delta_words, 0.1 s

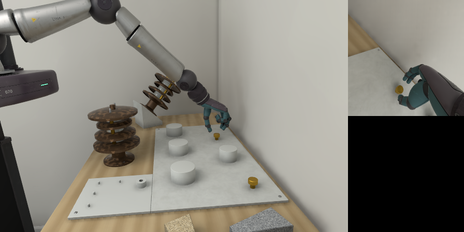R 153 317 882, 5 100 2, 96 -5 28, 39, tips 15 20 124, 23 74 125, 6 74 125, -10 40 66, -21 40 59. Base. Camera 1197, -1 28 96, 100 5 0

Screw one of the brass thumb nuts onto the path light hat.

R left 1 down 18 away 1 tipaway 0 close 7t500504500i500496500m500496500r500500499l500500500 B500500500
